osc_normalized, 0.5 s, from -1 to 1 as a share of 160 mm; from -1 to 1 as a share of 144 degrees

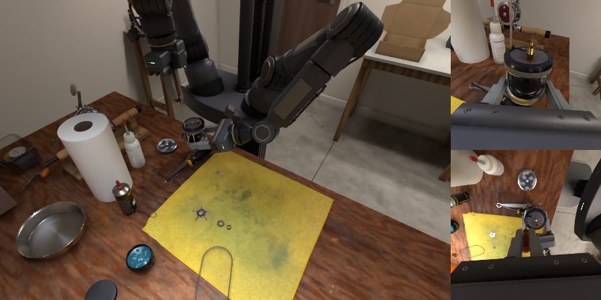R 450 70 245, -3 9 -100, -98 -22 1, 11. L 412 99 73, 30 -89 -34, -95 -32 0, 69. Base. Camera 863 514 594, -60 -41 -69, -56 83 0

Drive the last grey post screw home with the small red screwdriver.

[0.000, 0.005, -0.059, -0.001, 0.002, -0.024, 1.00, 0.000, 0.000, 0.000, 0.000, 0.000, 0.000, -0.08, 0.000, 0.000, 0.000]
